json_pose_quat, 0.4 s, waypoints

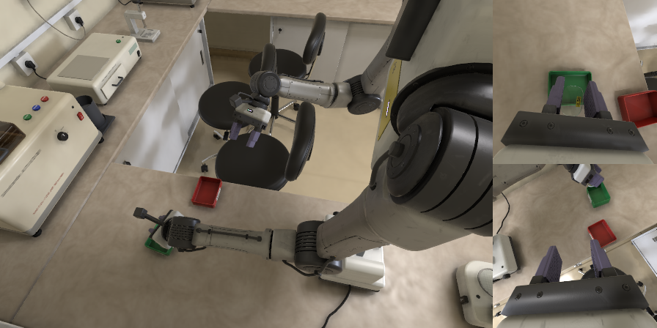R 402 -25 1019, 12 76 -64, 99 -16 0, 50. L 557 268 869, 72 -10 -68, -13 -99 0, 35. Base. Camera 169 448 1636, 25 -52 -82, -92 -38 -4
{"right": {"position": [0.402, -0.025, 1.019], "rotation": [0.274, -0.691, -0.586, -0.323], "gripper": 0.050}, "left": {"position": [0.557, 0.268, 0.869], "rotation": [0.028, 0.916, -0.060, 0.397], "gripper": 0.035}, "base": [0.000, 0.000, 0.000]}

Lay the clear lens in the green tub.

{"right": {"position": [0.402, -0.025, 1.018], "gripper": 0.049}, "left": {"position": [0.571, 0.267, 0.842], "rotation": [0.025, 0.920, -0.061, 0.386], "gripper": 0.032}}
